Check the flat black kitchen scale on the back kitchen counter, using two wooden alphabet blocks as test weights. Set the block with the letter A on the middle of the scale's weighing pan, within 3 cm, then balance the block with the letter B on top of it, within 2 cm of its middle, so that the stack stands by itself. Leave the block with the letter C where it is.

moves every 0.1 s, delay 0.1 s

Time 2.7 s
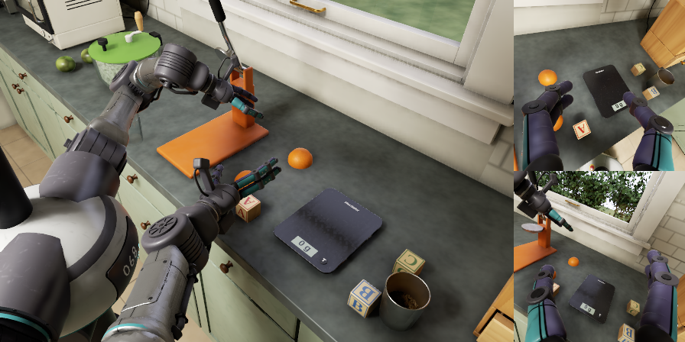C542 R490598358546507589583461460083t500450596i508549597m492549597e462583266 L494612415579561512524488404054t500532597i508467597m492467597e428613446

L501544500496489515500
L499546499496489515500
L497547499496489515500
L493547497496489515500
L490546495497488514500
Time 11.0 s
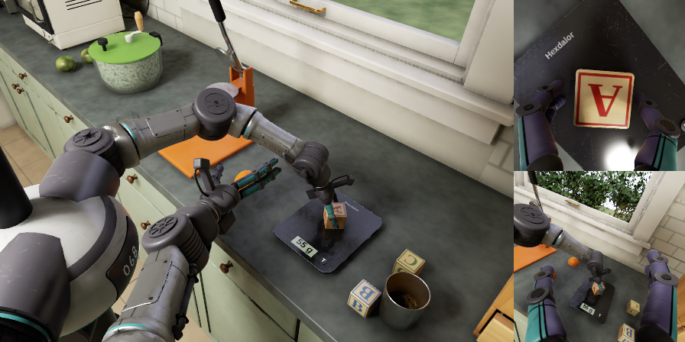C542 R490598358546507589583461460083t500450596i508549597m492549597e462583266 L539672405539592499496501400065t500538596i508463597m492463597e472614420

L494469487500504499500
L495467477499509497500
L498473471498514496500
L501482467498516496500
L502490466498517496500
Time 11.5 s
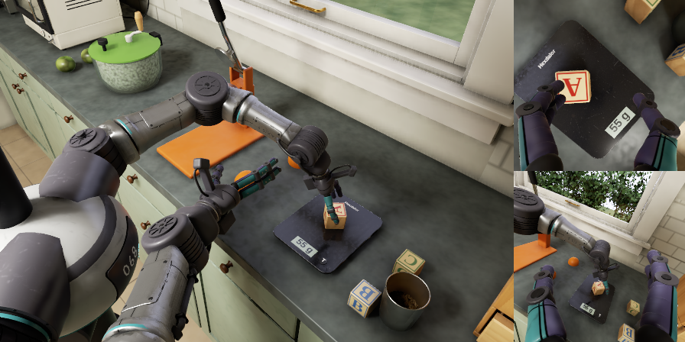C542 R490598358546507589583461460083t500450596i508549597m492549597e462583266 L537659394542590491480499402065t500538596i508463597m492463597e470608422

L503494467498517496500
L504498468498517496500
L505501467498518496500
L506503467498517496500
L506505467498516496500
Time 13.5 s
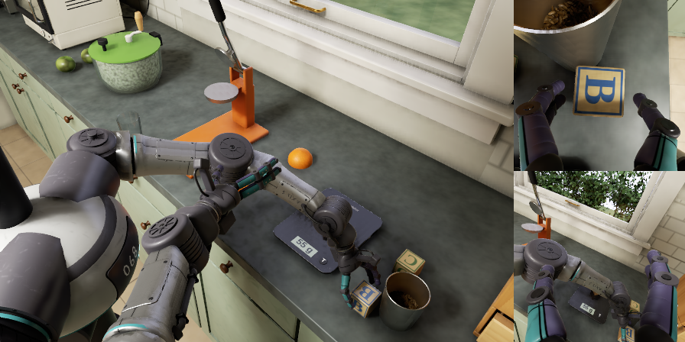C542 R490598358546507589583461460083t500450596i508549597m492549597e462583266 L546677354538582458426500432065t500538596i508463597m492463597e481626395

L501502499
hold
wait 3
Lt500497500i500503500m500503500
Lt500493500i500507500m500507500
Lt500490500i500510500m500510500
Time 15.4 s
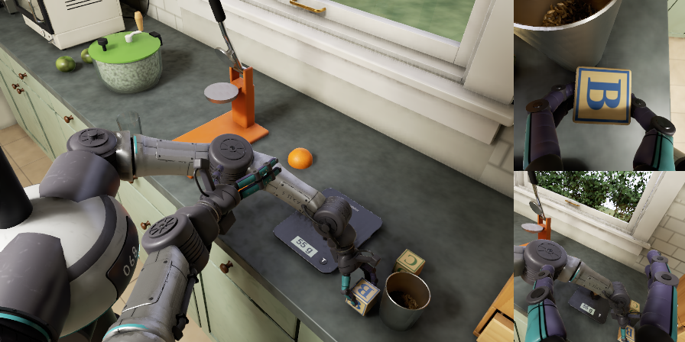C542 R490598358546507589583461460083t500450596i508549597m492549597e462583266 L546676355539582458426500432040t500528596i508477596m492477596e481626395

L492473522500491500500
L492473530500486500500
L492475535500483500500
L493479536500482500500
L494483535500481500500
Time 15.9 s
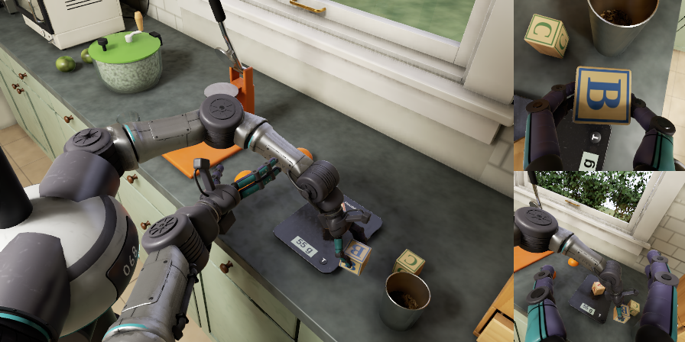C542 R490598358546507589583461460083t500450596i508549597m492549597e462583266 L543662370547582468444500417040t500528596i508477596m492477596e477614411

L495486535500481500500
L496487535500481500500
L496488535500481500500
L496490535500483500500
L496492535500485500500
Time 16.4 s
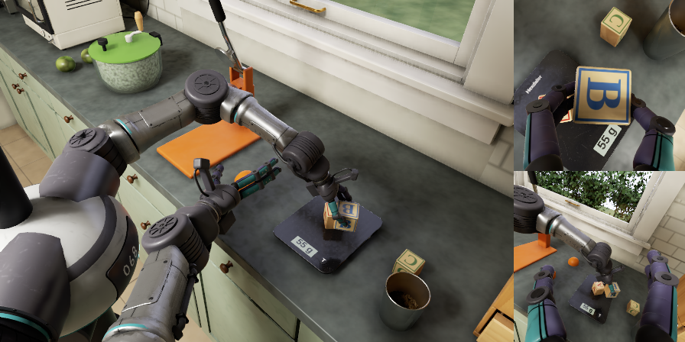C542 R490598358546507589583461460083t500450596i508549597m492549597e462583266 L540655390556582487477500403040t500528596i508477596m492477596e470607422

L497495531500488500500
L498499526500491500500
L498501518500494500500
hold
L500500501
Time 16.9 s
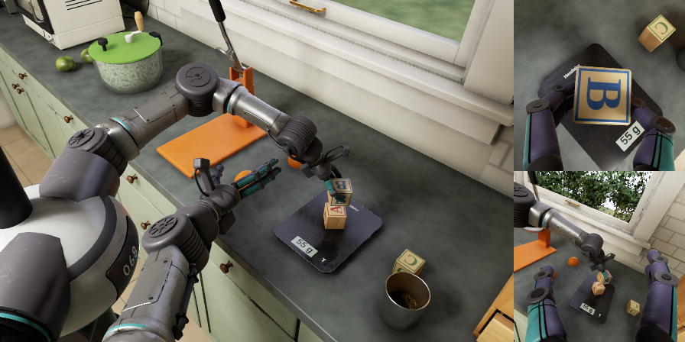C542 R490598358546507589583461460083t500450596i508549597m492549597e462583266 L539654404557582497495500400040t500528596i508477596m492477596e465606427

hold
hold
L500507501
L499514501
L499516501
L500516501e502511500
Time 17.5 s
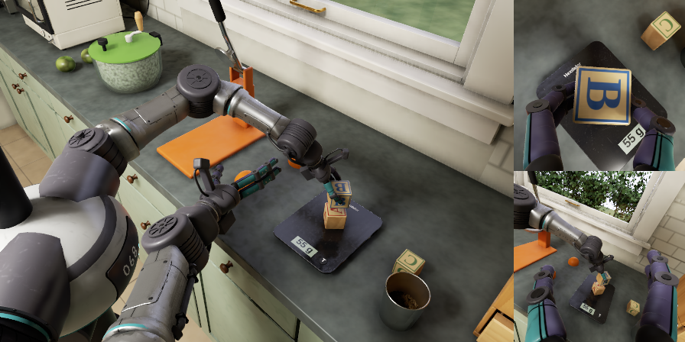C542 R490598358546507589583461460083t500450596i508549597m492549597e462583266 L539657404557582497495500400040t500528596i508477596m492477596e466607427

L500512501
L500508501
L499504500
hold
hold
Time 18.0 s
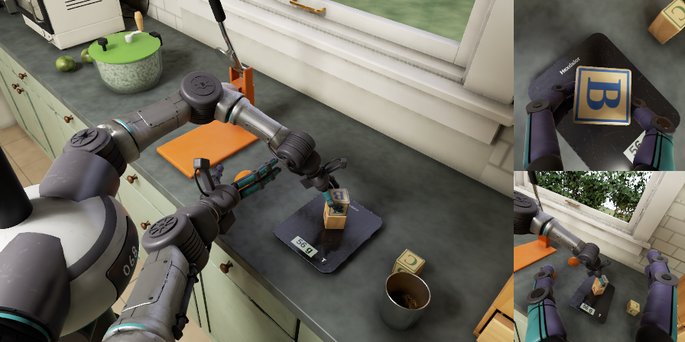C542 R490598358546507589583461460083t500450596i508549597m492549597e462583266 L539663405557582497494500400040t500528596i508477596m492477596e466611427

L500500500
Lt500484497i500513498m500513498
Lt500495500i500504500m500504500
Lt500501500i500499500m500499500
hold
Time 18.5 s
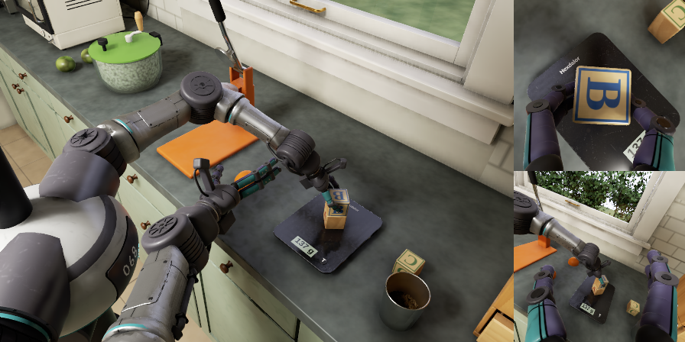C542 R490598358546507589583461460083t500450596i508549597m492549597e462583266 L539663405557582497494500400041t500528596i508476597m492476597e466611427

Lt500501500
Li500499500m500499500
Lt500503500i500497500m500497500
Lt500506500i500492500m500492500
Lt500509500i500489500m500489500
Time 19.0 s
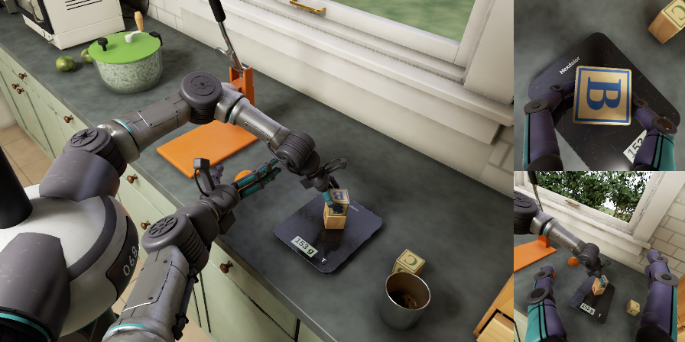C542 R490598358546507589583461460083t500450596i508549597m492549597e462583266 L539663405557582497494500400045t500531596i508474597m492474597e466611427

Li500490500m500490500
Lt500503500
hold
hold
hold
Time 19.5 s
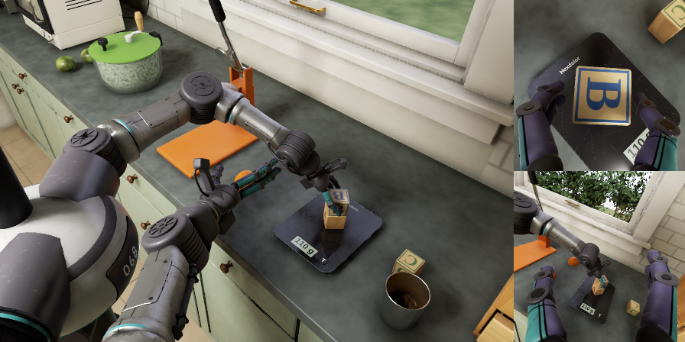C542 R490598358546507589583461460083t500450596i508549597m492549597e462583266 L539663405557582497494500400065t500538596i508463597m492463597e466611427

L499498500
L496488500
L491476500
L486464500
L483458499
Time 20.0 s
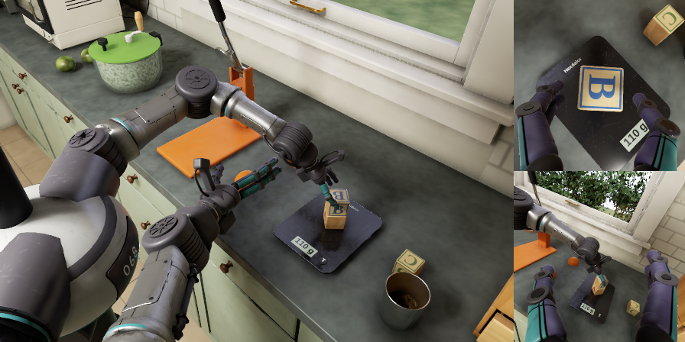C542 R490598358546507589583461460083t500450596i508549597m492549597e462583266 L537656405557582497494500400065t500538596i508462597m492462597e464608429

L482459497
L481463495
L481472494
L482482495
L489492497
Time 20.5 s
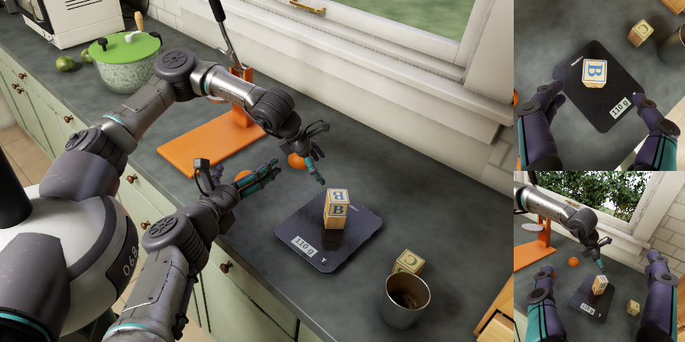C542 R490598358546507589583461460083t500450596i508549597m492549597e462583266 L526637403557582497494500400065t500538596i508462597m492462597e456601434

hold
hold
L500499500
hold
hold
hold
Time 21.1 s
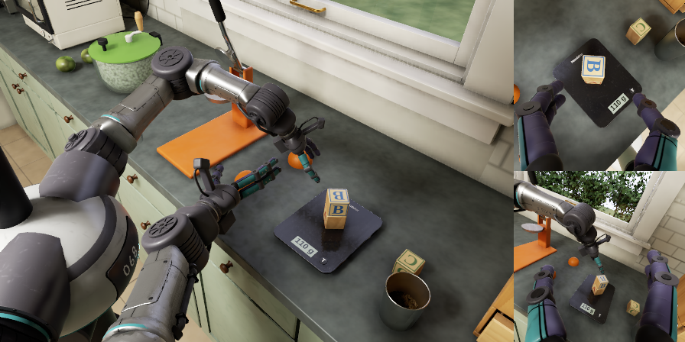C542 R490598358546507589583461460083t500450596i508549597m492549597e462583266 L525636402557582497494500400065t500538596i508462597m492462597e454601435

hold
hold
hold
hold
hold
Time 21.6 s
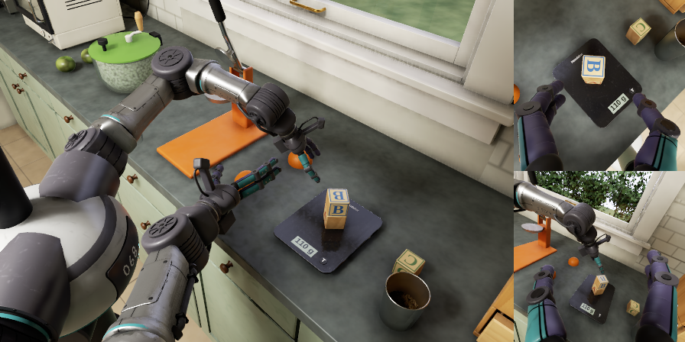C542 R490598358546507589583461460083t500450596i508549597m492549597e462583266 L525636402557582497494500400065t500538596i508462597m492462597e454601435

hold
hold
hold
hold
hold
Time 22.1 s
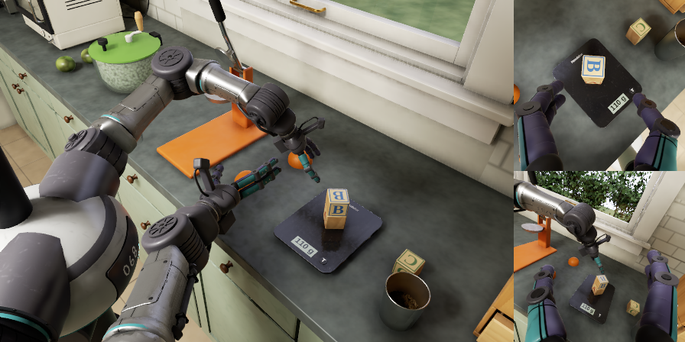C542 R490598358546507589583461460083t500450596i508549597m492549597e462583266 L525636402557582497494500400065t500538596i508462597m492462597e454601435

done
